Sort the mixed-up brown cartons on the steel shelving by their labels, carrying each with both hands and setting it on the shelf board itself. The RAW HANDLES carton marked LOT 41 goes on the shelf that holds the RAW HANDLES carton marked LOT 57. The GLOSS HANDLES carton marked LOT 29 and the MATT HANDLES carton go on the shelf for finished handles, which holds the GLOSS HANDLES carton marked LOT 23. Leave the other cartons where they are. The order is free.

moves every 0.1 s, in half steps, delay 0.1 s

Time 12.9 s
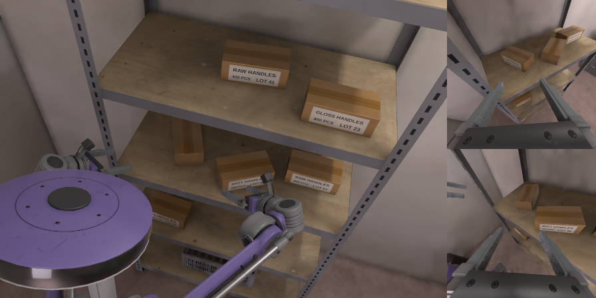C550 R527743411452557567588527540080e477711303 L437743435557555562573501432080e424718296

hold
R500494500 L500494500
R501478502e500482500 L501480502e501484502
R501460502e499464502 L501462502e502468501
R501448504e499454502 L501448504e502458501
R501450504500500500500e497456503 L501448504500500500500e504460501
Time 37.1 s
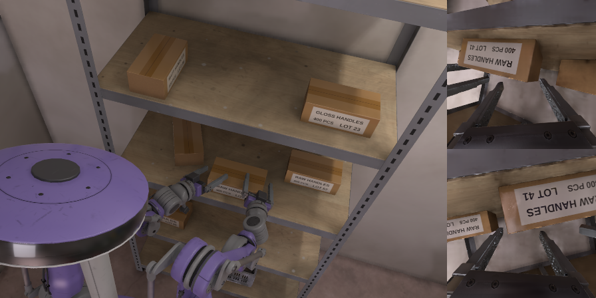C550 R552776445514529595407471522080e502692327 L514776452563530571423529557080e422693355

R476460545490490503500 L443472538494490502500
R451462561487484506500 L431468548493484504500
R428474567482478510500 L431472548489480505500
R414486568480476510500 L437478542487478506500
R407496565480476510500 L444484538487478506500
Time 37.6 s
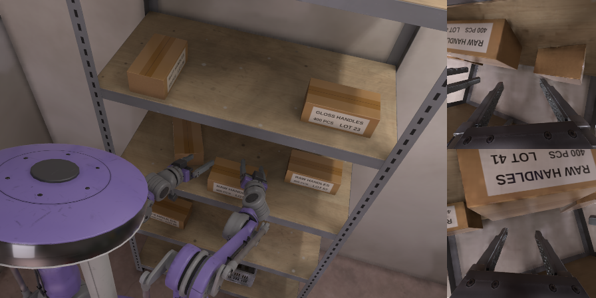C550 R540767459499541591406468513060e500692325 L498769463553538576415530544080e414691346

R406500564482478510500 L448488536489478505500
R406500564485482507500 L448494536491482505500
R408500561489486505500 L450496536493486504500
R410500561493490504500 L452498533495490504500
R415500559495492504500 L457500532496494501500
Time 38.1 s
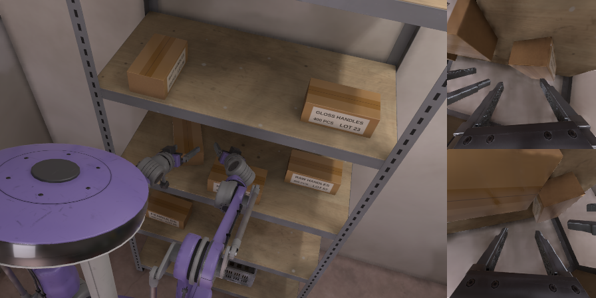C550 R518767474483552584407464503060e502693332 L485767471539547579409529528080e413691345

R428500551496494501500 L464502527496496501500
R443500540496496501500 L471502523498496501500
R466500520 L485500513
L495500504
L500500500
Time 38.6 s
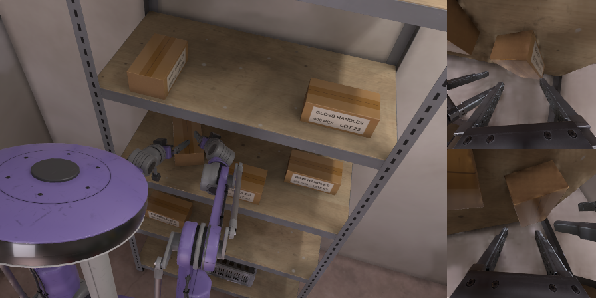C550 R501767486478555581407462501060e501695341 L477767478536549579407529524080e413691346

R502500499
R499502504 L501502504
R493512519 L501512518
R485524534 L505524536
R481534548 L506534548
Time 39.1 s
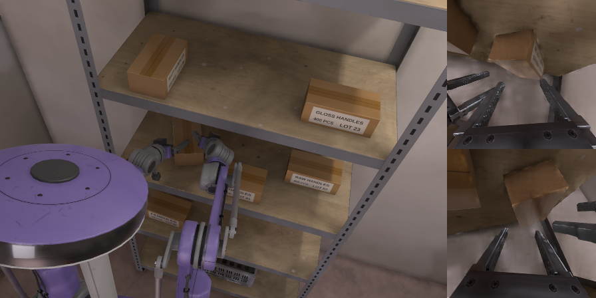C550 R500769488478555581408462501060e501697345 L477769480536549580407529524080e416692351

R478536552500498500500 L506538555500498500500
R480534546 L504534549
R484530536 L506528540
R481524520 L511524524
R480522508 L516522512
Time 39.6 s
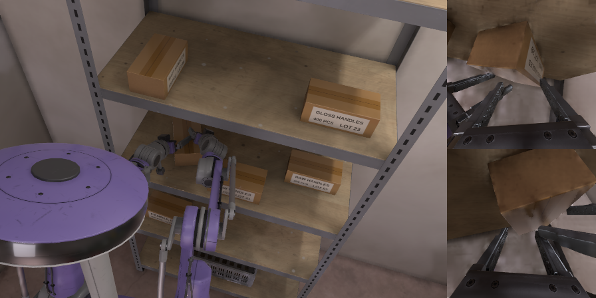C550 R495777499477555581408462500060e502701355 L478777492535549580407529523080e421695362

R479512500 L520512504
R480504498 L520504502
R482498497 L515496502
R484492496 L515492500
R485482492 L513482496
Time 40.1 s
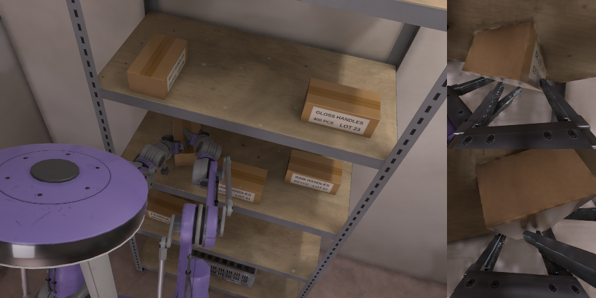C550 R492780500479555581407463501062e501702357 L481780494534549580407529522080e423696366

R484474490 L510474493
R484480490 L510478493
hold
R486496496
hold
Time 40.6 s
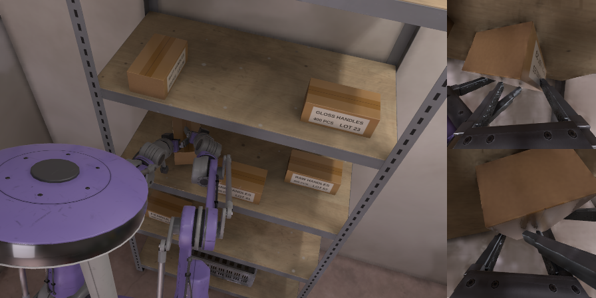C550 R492776499479555581407463501062e500701355 L481776493533550580407528521080e422695363

hold
R485490486 L511490488
R486482473501500504500 L512482478502504499500
R485474458 L512474463502506499500
R484470448501502502500 L511468453501508498500
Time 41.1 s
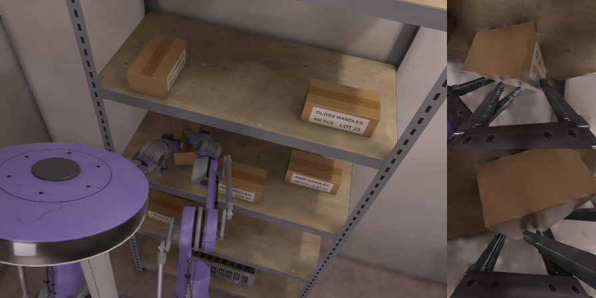C550 R492775497479555581407463501062e500699350 L481775490534550580406528522080e420694359

R485462436501504502500 L509460441503508497500
R484456425501504502500 L510454430503508497500
R486450419501504504500 L510450422501510498500
R485448415501506504500 L511446419501510498500
R485446415501506502500 L511446417501510498500
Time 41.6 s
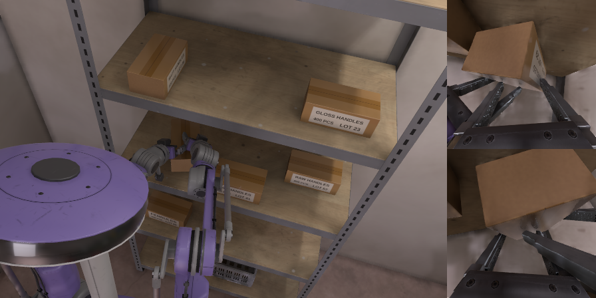C550 R491766481482555582407463505062e499693334 L480766475537550578408528526080e412691344

R484446413499506502500 L511444417503512497500
R485446415499506502500 L511444417503512497500
R485444415501506504500 L511444419501510498500
R487444416501506504500 L511444419501510498500
R487444416501506502500 L511442419501512498500
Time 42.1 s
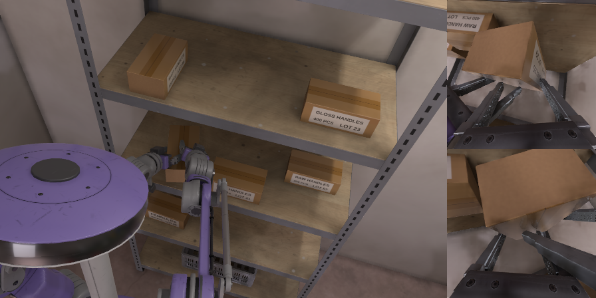C550 R491752459488555583408463511063e499691307 L479752454542550576409528532080e398693322

R486442419501508502500 L512440421501512498500
R487440420499508504500 L510438422501512498500
R487438422499508504500 L512438423501512498500
R490438424501508502500 L513436425501512496500
R488436426501508502500 L514434427501512496500
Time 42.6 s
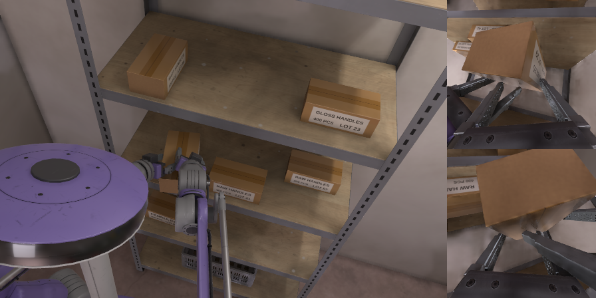C550 R490737438494556583409463518063e501697282 L478737433547551572412528538080e382702308

R489434428499508504500 L512432430501512498500
R490430432499510504500 L513430433499514498500
R491428436499510504500 L516426437499514496500
R493422442501510504507 L518422440501512496500
R494418445501508502500 L519418444501512496500
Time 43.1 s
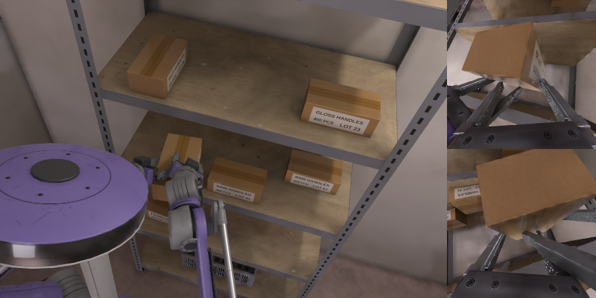C550 R490720419500558582411464526063e508705269 L478720415553552567415529545080e369709308

R496414453501508502500 L519414452499512496500
R497410461501510504500 L521410460499512496500
R500406471503510503500 L524406470501512496500
R502404480503508503500 L527406477501512496500
R503406491503506503500 L528406488501510498500
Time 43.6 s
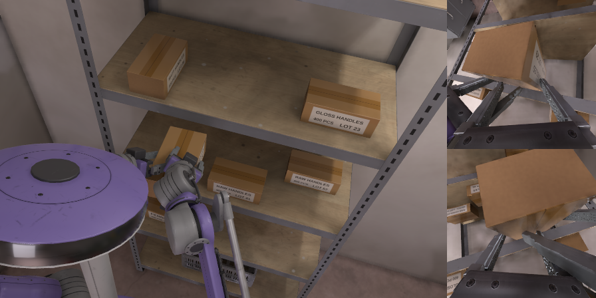C550 R492696406507559581413464534063e518704274 L480695404558553561419529551080e367706321

R504410501505506503500 L528410496503510497500
R508416512 L531416507503510495500
R511422524504504501500 L534422517503508495500
R513430536 L536430529503506495500
R514440546506502500500 L539440539505506494500
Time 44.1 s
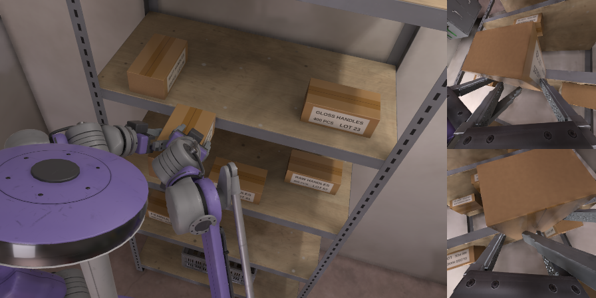C550 R496676407511558581415464538063e513698284 L484676405561553559422529555080e378699326

R517450556507502502500 L540450549
R520460565507500502500 L543460558505504494500
R521470577 L545470568
R523480585 L546480576
R525488591505500503500 L547488582
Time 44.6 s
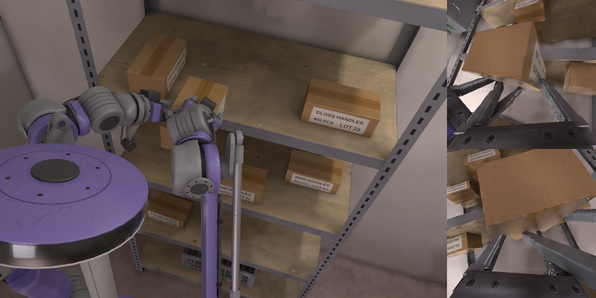C550 R504664423512556582415463537064e500692304 L491664421562551559423528557080e400692334

R526496593 L549496586503502497500
R524502593 L549500586
R524504593 L547504586
R522508587 L546510582
R518512582 L543514575
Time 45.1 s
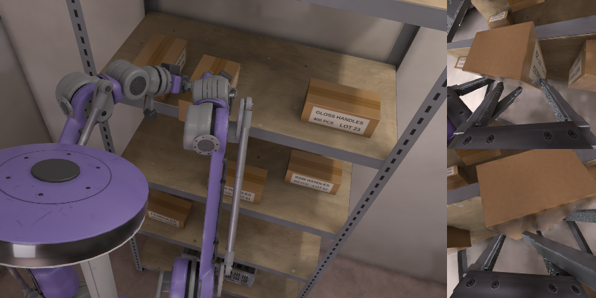C550 R513665446512555583415463537063e499692325 L500665444562550560423528557080e416692349

R515514571 L538516564
R510516560 L534518552
R505520544 L528520538
R499522532 L524520524
R495518518 L518518511
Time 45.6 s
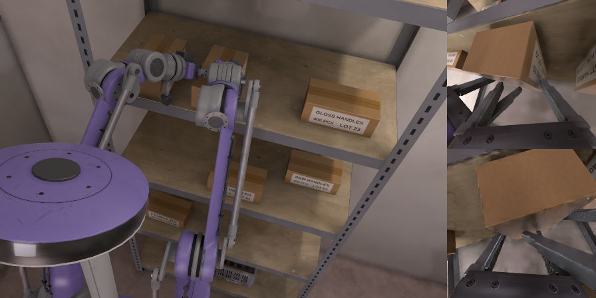C550 R519670461512555583415463537063e500693334 L506670460562550560423528557080e421694357

R490514509 L515514502
R489510503 L513512496
R490510501 L512510492
R496504499 L505504494
R505500496 L497500497
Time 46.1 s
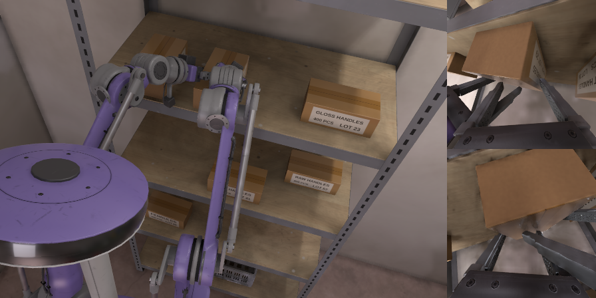C550 R520674464512554583415463537062e500693331 L507674462562549560423528557080e420693355

R514490492 L487490500
R521482487 L479482500
R514486490 L483484499
R505494496
hold
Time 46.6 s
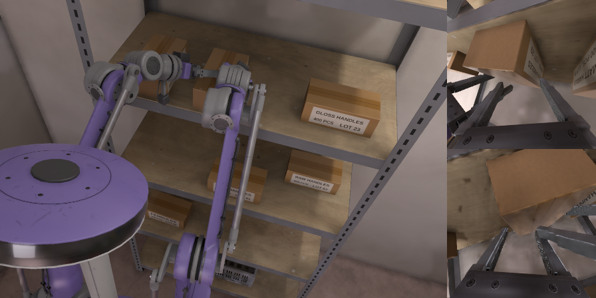C550 R523672462511554583415462537060e501693333 L504671462564549560424528558080e420693356

hold
R498496478 L490496480
R494492454500500500520 L479490458
R490486426 L469484432
R489484409502500499500 L463482417
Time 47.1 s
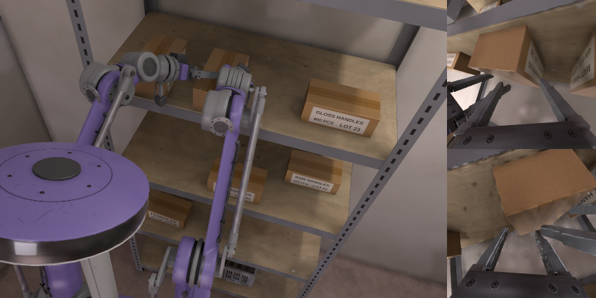C550 R522671458511554583415462537061e500692328 L502670458564549559424528558080e417692352

R490484403 L458480410
R490484403502500499500 L458480410
R490484405 L457480413
R489486409502500499500 L460482416
R491488421 L466486429
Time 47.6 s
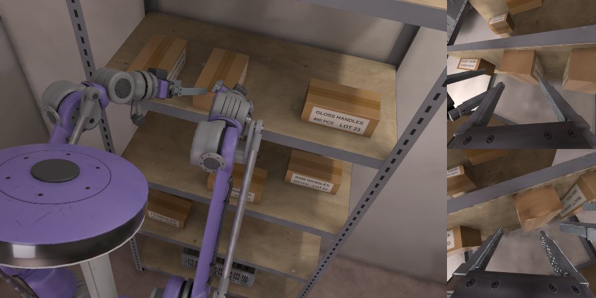C550 R520666433511553584415461536080e495691306 L491665435564549560424528558080e405691335

R494490439 L475490445
R497496470 L487494470
R500500492
hold
hold
